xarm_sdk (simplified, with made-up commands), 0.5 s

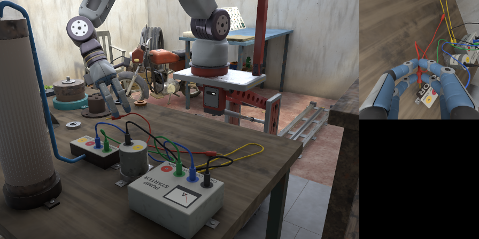R 851 64 88, 1 56 -83, 55 69 47, 0, tips 19 -7 146, 18 6 146, -18 11 146, -18 -11 146. Camera 1405 702 395, -73 -57 -38, -61 80 -1
arm.set_servo_cartesian([850.5, 63.5, 88.5, 150.3, -17.3, 151.3])
arm.set_gripper_position(0)
arm.move_thumb(18.7, -7.1, 146.0)
arm.move_index(18.4, 6.2, 145.5)
arm.move_middle(-18.4, 11.1, 146.3)
arm.move_ring(-18.4, -10.8, 146.1)

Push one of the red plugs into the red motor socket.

arm.set_servo_cartesian([833.0, 59.8, 72.7, 163.1, -9.3, 165.2])
arm.move_thumb(18.7, -5.9, 144.7)
arm.move_index(18.4, 3.8, 144.4)
arm.move_middle(-18.4, 7.2, 144.2)
arm.move_ring(-18.4, -6.9, 144.4)
